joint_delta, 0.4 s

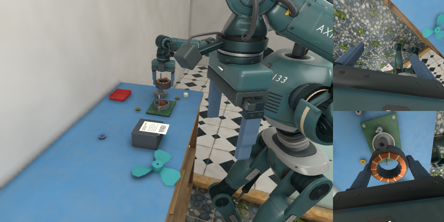R joints 76 79 -64 103 -90 102 -42, 403 -436 160, 0 0 -100, -90 43 0, 82. L joints 146 48 -120 72 119 -114 21, 442 369 415, 0 0 -100, 0 -100 0, 110. Torso joints 380. Base. Camera 605 673 635, -17 -85 -49, -98 19 1

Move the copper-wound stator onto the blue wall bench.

R490457464657500463699490 L500502500502500501501500
